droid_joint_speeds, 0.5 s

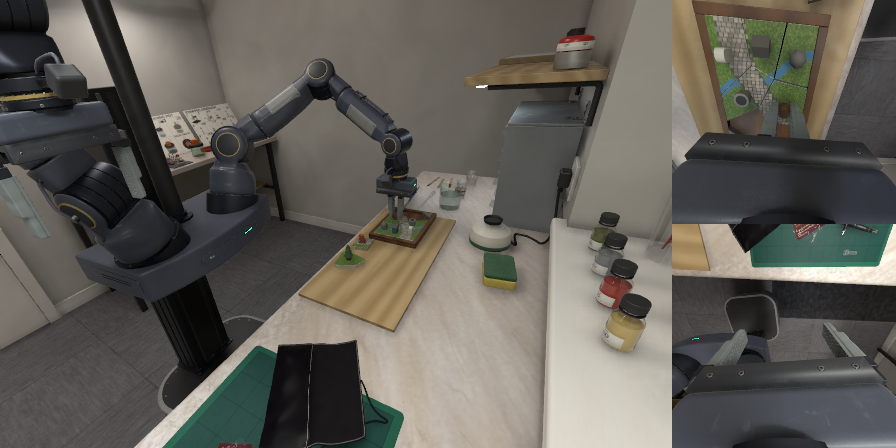R joints -8 -10 -10 104 -22 85 0, 313 -325 1118, 0 0 -100, 0 -100 0, 110. L joints 28 51 25 80 -48 58 -82, 545 317 825, 0 0 -100, -99 14 0, 15. Torso joints 506. Base. Camera 762 -512 1253, -41 79 -47, 90 42 -9

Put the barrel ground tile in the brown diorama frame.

[0.00, 0.00, 0.00, 0.00, 0.00, 0.00, 0.00, 0.00, 0.00, 0.01, -0.01, 0.00, 0.00, -0.01, 0.01, 0.76, 0.000, 0.000, 0.000, 0.000]
